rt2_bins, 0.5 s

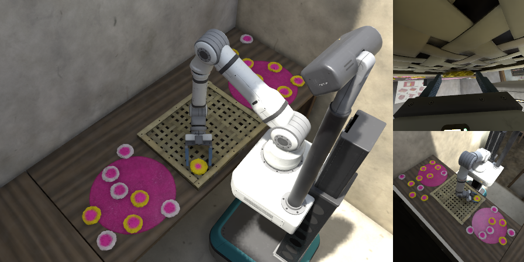R 334 171 40, -53 66 -53, -77 -63 -1, 83. Base. Camera -155 822 1360, 36 -47 -80, -79 -62 1

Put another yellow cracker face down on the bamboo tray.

0 128 129 137 123 113 133 62 128 128 128
